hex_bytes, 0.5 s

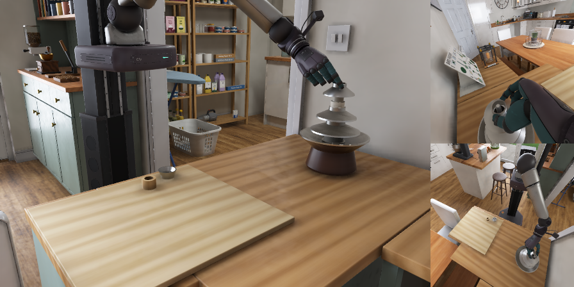R 343 139 980, 68 73 -5, -8 0 -100, 18, tips 16 24 124, 16 69 125, 6 45 63, -10 43 56, -22 42 51. Camera 393, 0 31 95, 100 0 0

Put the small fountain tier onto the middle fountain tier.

7B480085A800800800F85800800800800800800800800800800800800800800800
